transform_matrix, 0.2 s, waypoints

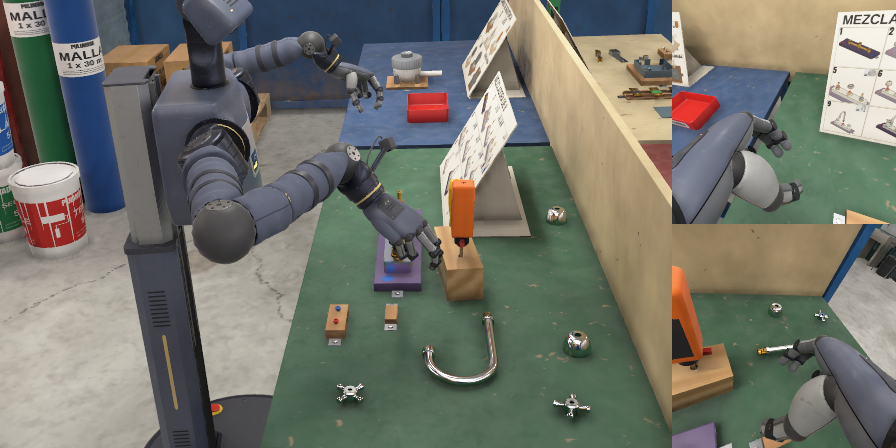R 433 -324 133, 23 23 -95, 70 -72 0, 70, tips 15 4 125, 24 89 125, 6 90 125, -10 40 66, -21 40 59. L 402 457 174, 24 -44 -87, -88 -48 0, 38, tips 15 -21 124, 23 -74 125, 6 -73 126, -10 -41 66, -21 -39 60. Base. Camera 281 -1641 838, 1 90 -43, 100 -3 -6
right matrix: 0.681 0.695 0.230 0.433 0.657 -0.719 0.227 -0.324 0.323 -0.003 -0.946 0.133; gripper: 0.070; thumb: 0.015 0.004 0.125; index: 0.024 0.089 0.125; middle: 0.006 0.090 0.125; ring: -0.010 0.040 0.066; little: -0.021 0.040 0.059
left matrix: 0.412 -0.880 0.238 0.402 -0.764 -0.476 -0.436 0.457 0.497 -0.003 -0.868 0.174; gripper: 0.038; thumb: 0.015 -0.021 0.124; index: 0.023 -0.074 0.125; middle: 0.006 -0.073 0.126; ring: -0.010 -0.041 0.066; little: -0.021 -0.039 0.060
base: 0.000 0.000 0.000

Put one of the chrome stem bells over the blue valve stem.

right matrix: 0.679 0.672 0.295 0.469 0.618 -0.740 0.264 -0.367 0.396 0.003 -0.918 0.132; index: 0.024 0.090 0.125; ring: -0.010 0.040 0.065
left matrix: 0.413 -0.879 0.238 0.403 -0.764 -0.476 -0.435 0.458 0.496 -0.002 -0.868 0.173; thumb: 0.016 -0.021 0.124; ring: -0.010 -0.040 0.065; little: -0.021 -0.039 0.059
